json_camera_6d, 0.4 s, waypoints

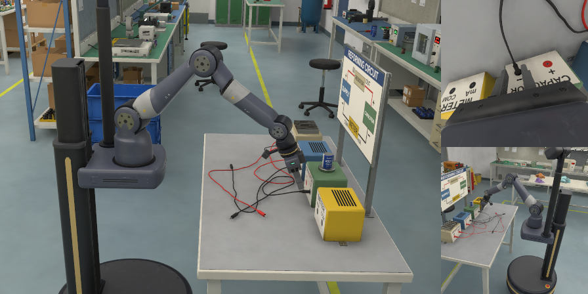R 282 129 1810, 35 88 33, 2 -36 93, 30. Base. Camera 853, 3 -93 -37
{"arm": {"position": [0.282, 0.129, 1.810], "rotation": [-0.938, 0.315, 0.147, 0.024, -0.362, 0.932], "gripper": 0.030}, "base": [0.000, 0.000, 0.000]}

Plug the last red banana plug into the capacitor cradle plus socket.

{"arm": {"position": [0.236, 0.111, 1.781], "rotation": [-0.899, 0.224, 0.376, 0.290, -0.340, 0.895], "gripper": 0.030}, "base": [0.000, 0.000, 0.000]}
